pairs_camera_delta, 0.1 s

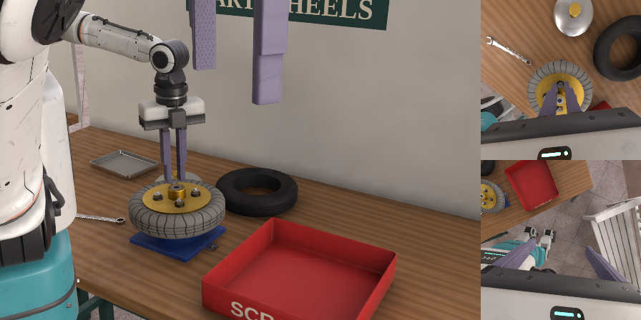R -8 -86 531, -1 92 39, 44 35 -82, 128. L -142 33 1178, -1 92 39, 91 -15 38, 18. Base. Camera 620, 1 -92 -39

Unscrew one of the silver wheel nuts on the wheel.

R: position x=+0 y=+0 z=+0 | L: position x=-1 y=-7 z=-3 rotation rx=-0.3 ry=+25.1 rz=+10.6 | base forward=+0 left=+0 turn_left=+0.0
